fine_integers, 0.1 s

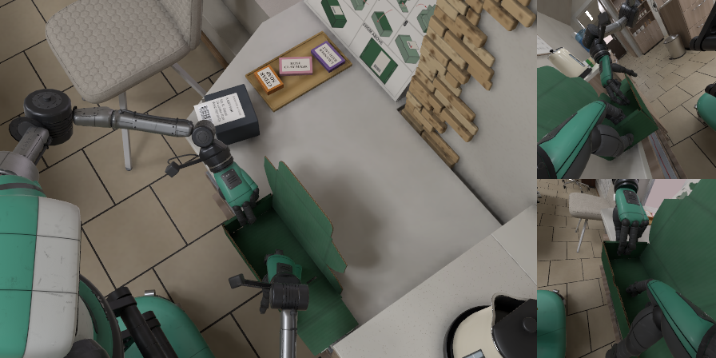R 430 -70 755, -30 3 -95, 66 73 -18, 96, tips 15 -12 123, 24 105 124, 6 106 125, -10 41 66, -21 39 60. L 474 102 762, 0 -24 -97, 0 97 -24, 4, tips 16 -45 123, 23 -63 125, 6 -64 124, -10 -43 56, -22 -42 51. Base. Camera 292 -386 2041, 20 37 -90, 82 -56 -5
43042,-7002,75512,-10540,-26442,1168,9600,1518,-1239,12252,2373,10548,12402,612,10569,12496,-974,4053,6628,-2109,3910,5998,47401,10206,76176,21,-31181,3755,378,1568,-4486,12290,2262,-6328,12525,584,-6399,12368,-1031,-4285,5628,-2185,-4182,5084,0,0,0

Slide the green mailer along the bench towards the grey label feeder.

42980,-6928,75283,-10531,-26430,1172,9600,1510,-1246,12249,2377,10614,12419,606,10605,12484,-978,4067,6619,-2049,3840,6052,47239,10227,75939,29,-31164,3770,0,1931,-7222,10829,2090,-4752,11963,545,-5337,11914,-1066,-4223,5600,-2143,-4185,5074,-2,-5,-2
